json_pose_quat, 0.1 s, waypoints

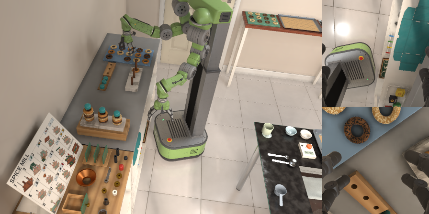R 463 -228 128, -1 1 -100, -59 80 1, 82, tips 19 -52 147, 18 46 146, -18 46 146, -18 -46 146. L 350 457 70, 0 0 -100, 97 -23 0, 126, tips 18 74 147, 18 -74 147, -18 -74 147, -18 74 147. Base. Camera 702 1594 1311, -21 -69 -70, -97 23 7
{"right": {"position": [0.463, -0.228, 0.128], "rotation": [0.001, 0.313, -0.950, -0.006], "gripper": 0.082, "thumb": [0.019, -0.052, 0.147], "index": [0.018, 0.046, 0.146], "middle": [-0.018, 0.046, 0.146], "ring": [-0.018, -0.046, 0.146]}, "left": {"position": [0.350, 0.457, 0.070], "rotation": [0.000, 0.784, 0.621, -0.001], "gripper": 0.126, "thumb": [0.018, 0.074, 0.147], "index": [0.018, -0.074, 0.147], "middle": [-0.018, -0.074, 0.147], "ring": [-0.018, 0.074, 0.147]}, "base": [0.000, 0.000, 0.000]}

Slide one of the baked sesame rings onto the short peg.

{"right": {"position": [0.473, -0.262, 0.114], "rotation": [0.002, 0.302, -0.953, 0.000], "gripper": 0.072, "thumb": [0.019, -0.047, 0.146], "index": [0.018, 0.041, 0.143], "middle": [-0.018, 0.042, 0.143], "ring": [-0.018, -0.042, 0.143]}, "left": {"rotation": [0.001, 0.783, 0.622, 0.002]}, "base": [0.000, -0.001, 0.000]}
